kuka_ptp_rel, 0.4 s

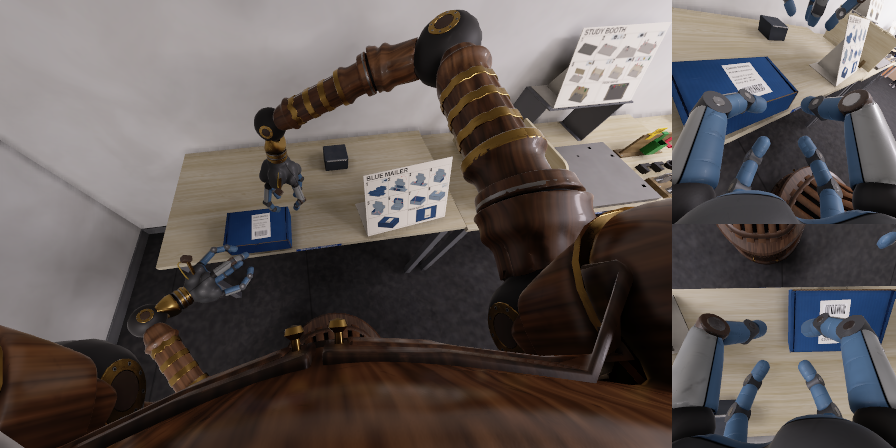R joints 9 100 -118 93 109 -62 31, 594 95 236, -15 4 -99, 71 70 -7, 70, tips 0 -45 179, 45 0 179, 0 45 179, -45 0 179. L joints 14 -27 27 124 79 -87 77, 422 278 151, 63 -68 -38, -6 -52 85, 69, tips 0 44 179, 45 0 179, 0 -44 179, -44 0 179. Torso joints 450. Base. Camera 100 -10 897, 49 -7 -87, -15 -99 0

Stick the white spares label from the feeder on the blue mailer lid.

R: PTP_REL {A1 0.10, A2 0.06, A3 -0.01, A4 0.18, A5 -0.04, A6 0.09, A7 0.06}
R: GRIP(70.0)
L: PTP_REL {A1 0.03, A2 -0.10, A3 -0.07, A4 0.11, A5 -0.01, A6 0.07, A7 -0.02}
